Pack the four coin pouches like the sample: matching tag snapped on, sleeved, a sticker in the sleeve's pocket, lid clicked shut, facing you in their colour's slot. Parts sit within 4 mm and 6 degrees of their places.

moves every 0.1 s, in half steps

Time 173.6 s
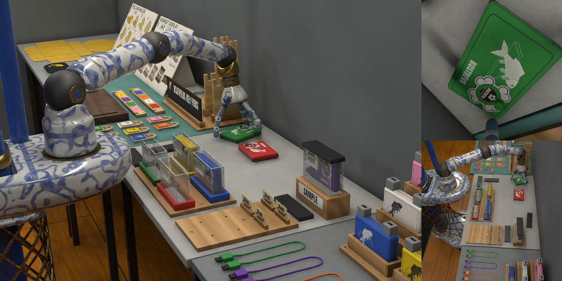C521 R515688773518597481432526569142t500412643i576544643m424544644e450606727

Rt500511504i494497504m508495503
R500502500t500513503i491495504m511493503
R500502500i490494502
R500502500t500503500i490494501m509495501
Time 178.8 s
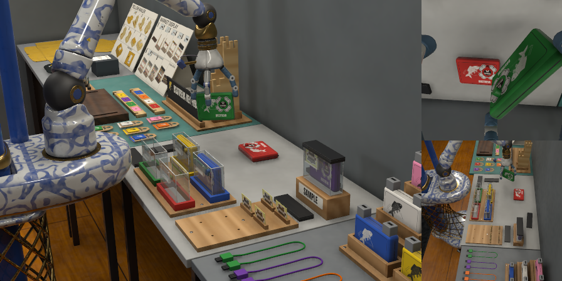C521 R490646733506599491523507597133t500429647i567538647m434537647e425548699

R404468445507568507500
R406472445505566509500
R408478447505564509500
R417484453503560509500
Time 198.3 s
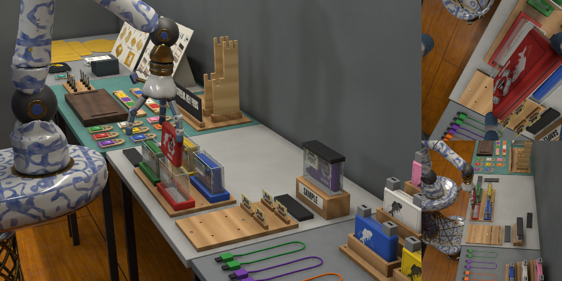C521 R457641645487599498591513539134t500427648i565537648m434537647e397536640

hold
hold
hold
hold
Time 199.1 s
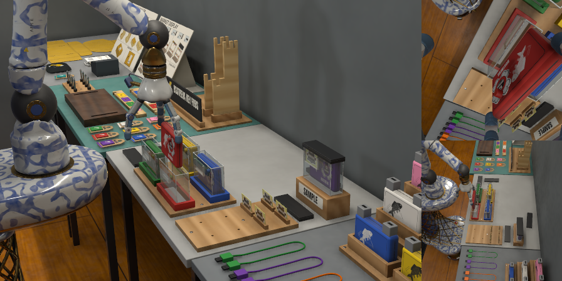C521 R456643645496600503592503540134t500427648i565537648m434537647e392535638

R502518502
R500516500
R501510496
R503506496
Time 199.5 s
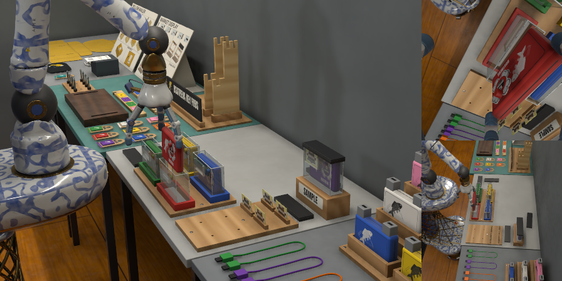C521 R456646644496600502592503540134t500427648i565537648m434537647e394535638

R502514502494500497500
R501526508491500494500
R500534510492498499500
R503538505
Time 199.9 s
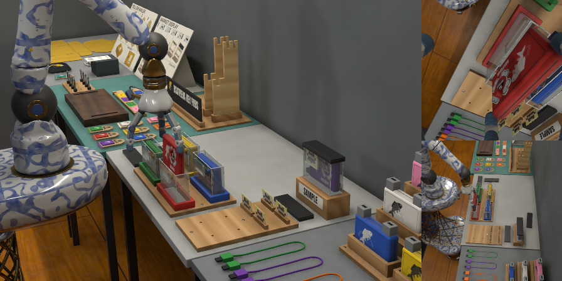C521 R457650645498600498592503540134t500427648i565537648m434537647e397536640

R506542503500500502500
R504544501
R502538500
R500528500500500500500
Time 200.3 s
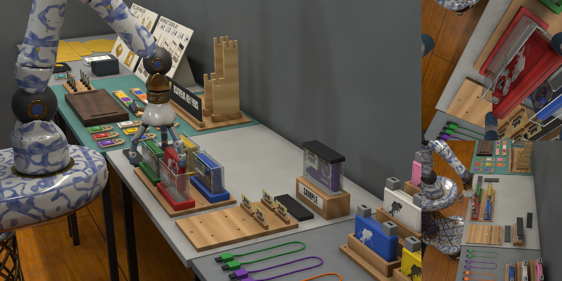C521 R458660646496600497592505540134t500427648i565537648m434537647e405538644

R500520500
R500514500
R496508497503500494500
R494502497503500492500
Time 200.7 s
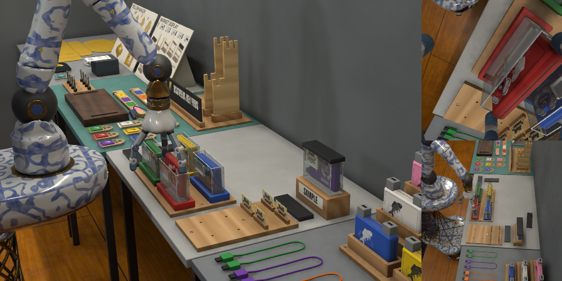C521 R458665646497600497592504540134t500427648i565537648m434537647e408539644

R504496503498500502500
R517492507494500513500
R515494507496500511500
hold
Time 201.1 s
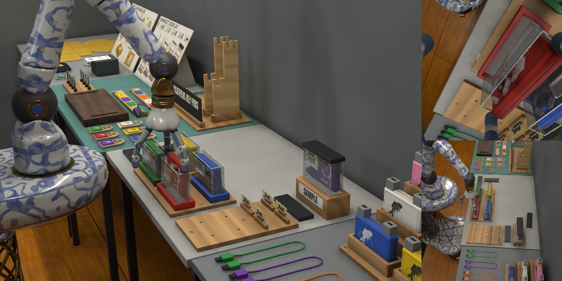C521 R460664647493600495591508540134t500427648i565537648m434537647e410540646

hold
hold
hold
hold
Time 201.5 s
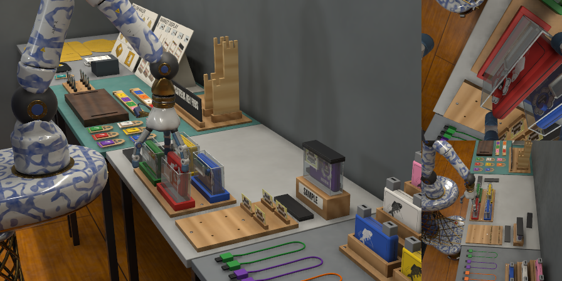C521 R459664647493600496591508540134t500427648i565537648m434537647e410540646

hold
hold
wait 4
R498498500
R496498497t500497500i501501500m499501500
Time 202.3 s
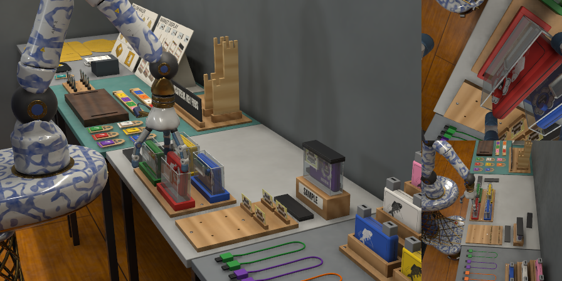C521 R459663647493600496591508540134t500426648i565537648m434537647e410540646

R496498497t500492498i505504498m495504498
Rt500489498i508505498m493505498
R498500500t500492498i507504498
Rm497502499
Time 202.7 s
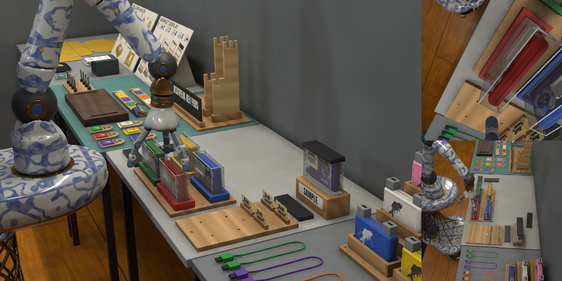C521 R459663646493600496591508540142t500416646i573542646m427542645e410540645

hold
hold
hold
R507480497t500509501i493497501m506497501
R519464493t500515501i489494501m511494501
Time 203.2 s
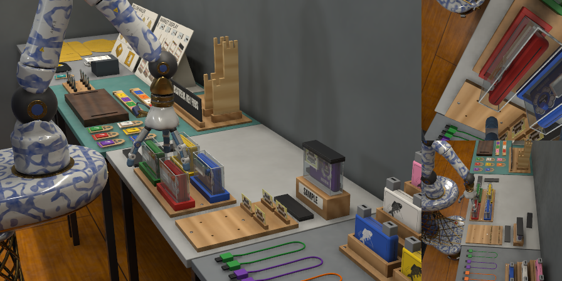C521 R459662646493600496591508540142t500417646i572541646m428542646e409539645

R548462482t500514501i490494501
R580468473500500498500t500510500i490494500m510494500
R599482466503500496500i490494500m511494500
R606492462503500494500t500504500i490494500m511494500
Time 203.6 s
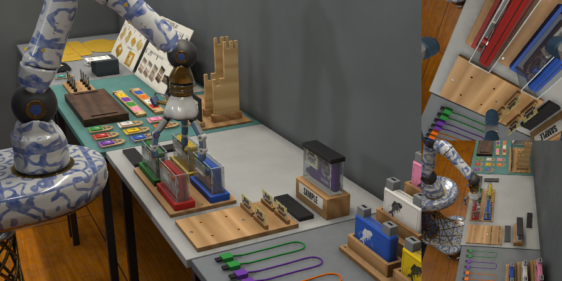C521 R475655641494600497591507540117t500433647i558533647m442534646e415542644

R606504462503502494500t500504500i490494500m511494500
R606514462503500494500t500506500i490494500m511493500e577546501
R606526462501500494500t500507500i490494500m511493500e580554498
R601538465501500494500t500508500i490494500m511494500
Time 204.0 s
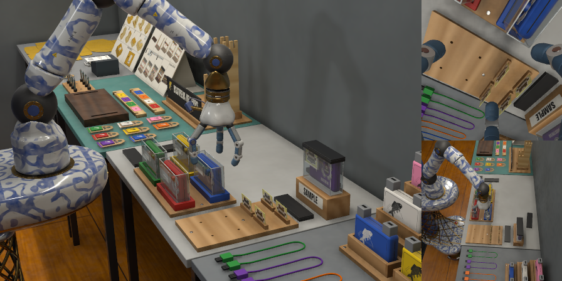C521 R496657633496600499592504540097t500439647i547527647m454527646e433552644

R586556470503500494500t500509500i490494500m511494500
R569568475501500494500t500509500i490494500m510494500
R541560485501500494500t500509500i489494500m510494500
R517546495t500510500i489494500m510494500
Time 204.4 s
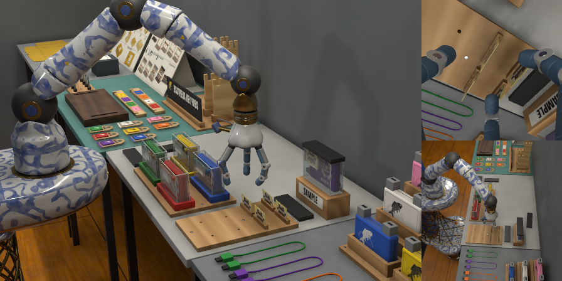C521 R514670627499600500592501540067t500451647i534519647m468519647e447565640

R504524499t500512500i489494500m510494500
Rt500512500i490494500m509495500
Rt500512500i495497500m504497500
R500500500t500512500i496498500m504498500
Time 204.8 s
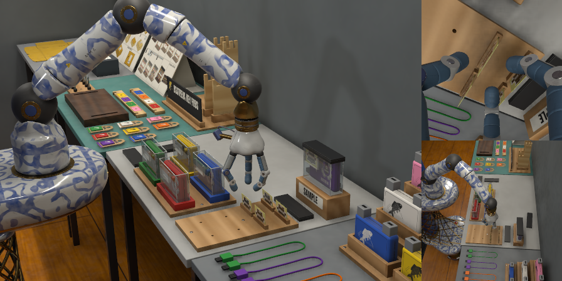C521 R514673626500600500592500540041t500466647i522513647m478513647e448566640

Rt500506500i498499499m501499500
Rt500513495i481489491m519489491
Rt500504500i499499500m501499500
Rt500510497i489494495m511494495
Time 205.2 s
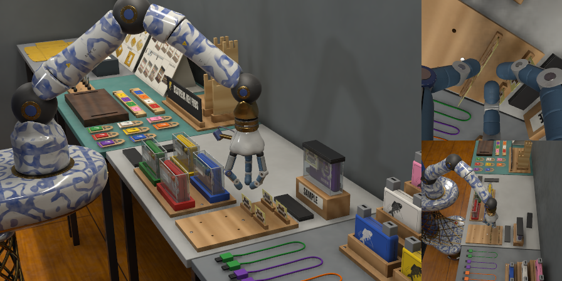C521 R514673626500600500592500540016t500478644i512507643m488507643e448566640

Rt500521490i479488485m521488485
Rt500498502i507504503m493504503
hold
hold
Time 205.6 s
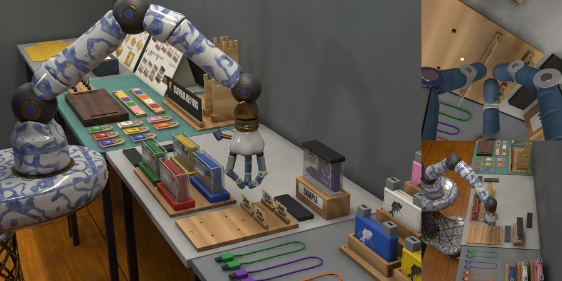C521 R514673626500600500592500540017t500481645i514507644m486507644e448566640

R500508500t500502501i499500502m500500502
R500518498500502500500i496498500m504498500
R501524496t500506500
R498524498t500505500i495498500m504498500
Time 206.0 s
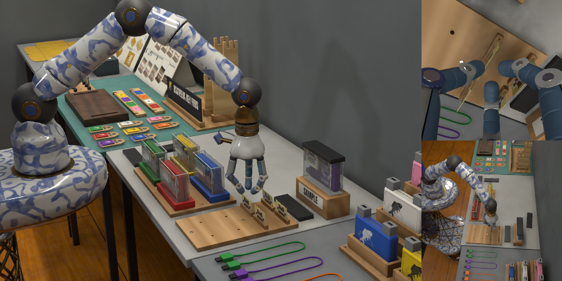C521 R515677626500600500592500539018t500483646i514508646m485508646e449568640

R498520498t500505500i496498500m504498500
R498516498t500505500i496498500m504498500
R498510500t500505500i496497500m504498500
R498506500t500505500i496497500m504498500
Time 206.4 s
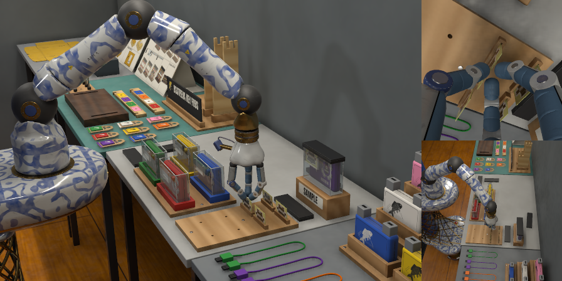C521 R514681626500600500592500539007t500489647i510506647m490506647e450569639

Rt500505500i496497500m504498500
R498502498t500499500i499500500m504497500
R498504498t500499500m505497500
Rt500504498i497497498m502498498
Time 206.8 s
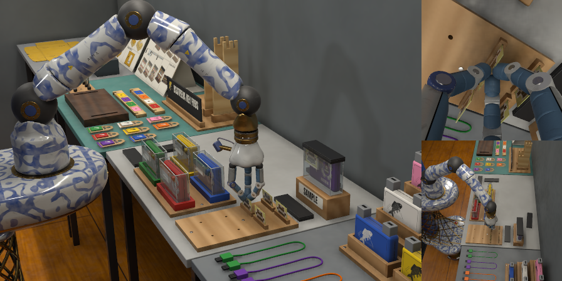C521 R514681626500600500592500539003t500490647i508505647m493505647e450570639

R498502500t500510496i492495495m505496496
R498502500t500513494i487492492m509494493
R500502500i487492492m511492492
hold
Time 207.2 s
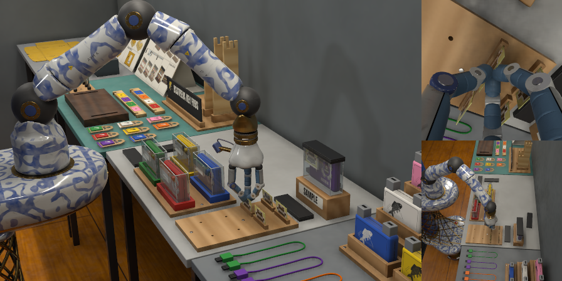C521 R514682626500600500592500539000t500493647i506505646m494505646e451570639

R500502500
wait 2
R500476500
R498446502
R488416512
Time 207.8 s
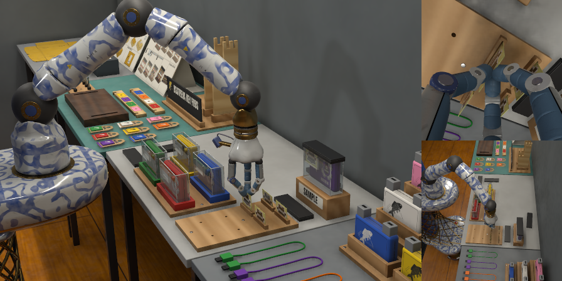C521 R514676626500600500592500539000t500493647i506505646m494505646e448567639

R477398525498500502500
R460398544496500501500
R443408559496500501500
R429424573495500503500
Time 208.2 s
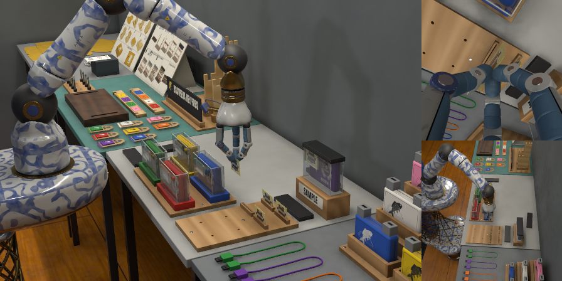C521 R505654635500600498592501539000t500493647i506505646m494505646e434553644

R421442582495500503500
R416458587493500503500
R412470588493500505500
R411482590493500505500
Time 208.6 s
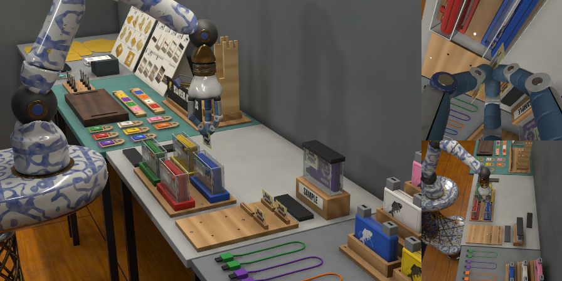C521 R486644653499600493592504539000t500493647i506505646m494505646e416543650

R411490590493500505500
R411498592493500503500
R411504592495500503500
R411512592495502503500
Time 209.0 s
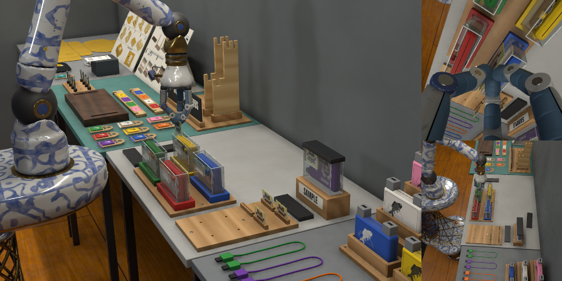C521 R467644673498599488592507539000t500493647i506505646m494505646e405539652

R411520590493502503500
R416528585495500503500
R424536578495500503500
R446538556
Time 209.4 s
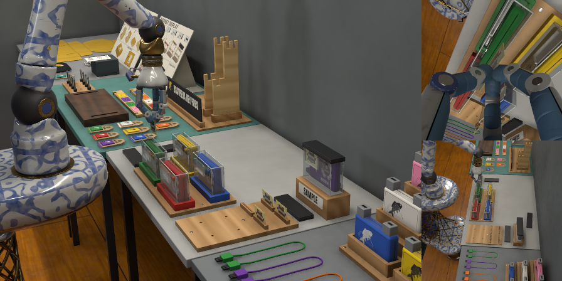C521 R448650692496599483592510538000t500493647i506505646m494505646e402540658

R470536531500500502500
R488522512
hold
R500500500
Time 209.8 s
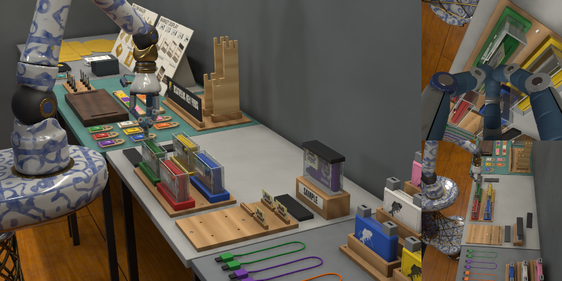C521 R444655696496598483592511537000t500493647i506505646m494505646e403541662

hold
R500502500
R502510500500500502500
R502516502499498504500
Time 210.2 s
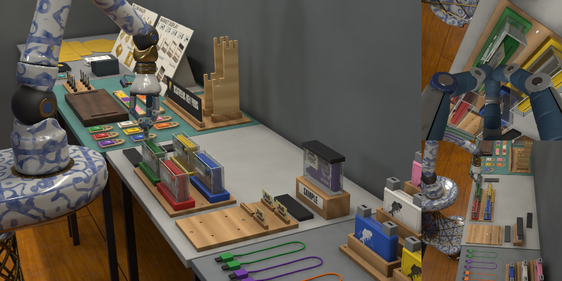C521 R444656696495598483592511538000t500493647i506505646m494505646e404542663

R502518502
R498516500
R493512495
R489508494
